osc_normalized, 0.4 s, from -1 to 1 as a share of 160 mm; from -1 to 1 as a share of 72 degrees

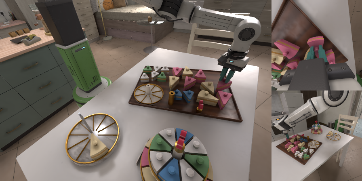R 915 193 73, 0 0 -100, 97 -26 0, 16. Base. Camera 894 -450 484, -50 56 -66, 80 60 -10

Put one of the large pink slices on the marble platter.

[-0.064, -0.166, 0.402, -0.002, -0.001, -0.074, 0.75, 0.000, 0.000, 0.000]
